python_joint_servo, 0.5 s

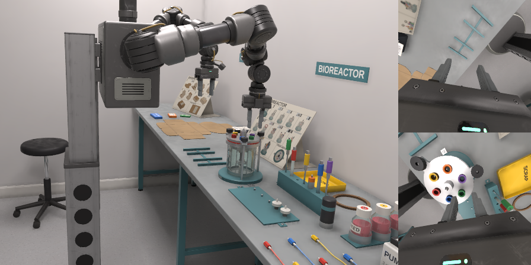R joints 107 1 -121 85 -60 20 97, 551 -45 230, 0 0 -100, 97 -22 0, 33. L joints 122 43 -121 121 -72 16 97, 455 306 308, 0 0 -100, -92 -39 0, 60. Torso joints 806. Base. Camera -116 -1385 552, 30 92 -24, 95 -30 5
right.servo_j([1.873, 0.010, -2.116, 1.477, -1.053, 0.347, 1.701])
right.gripper.move(0.033)
left.servo_j([2.127, 0.755, -2.105, 2.116, -1.250, 0.271, 1.697])
left.gripper.move(0.060)
torso.move(0.806)
base.move(0.000, 0.000, 0.000)

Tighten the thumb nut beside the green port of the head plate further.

right.servo_j([1.952, 0.078, -2.226, 1.759, -0.894, 0.265, 0.685])
right.gripper.move(0.036)
left.servo_j([2.127, 0.755, -2.105, 2.117, -1.250, 0.270, 1.698])
